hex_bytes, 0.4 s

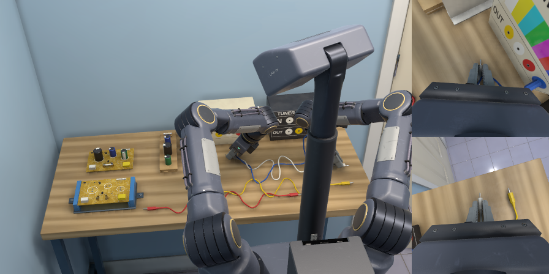R 394 1136 1301, 52 85 -7, -12 0 -99, 11. L 39 1145 1369, -48 84 27, 50 1 87, 11. Base. Camera 1165, -3 61 79, 100 4 0

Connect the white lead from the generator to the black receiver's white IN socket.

8657845A7A917FF3D8F2B88880973367C7F5A3DFFF800800800
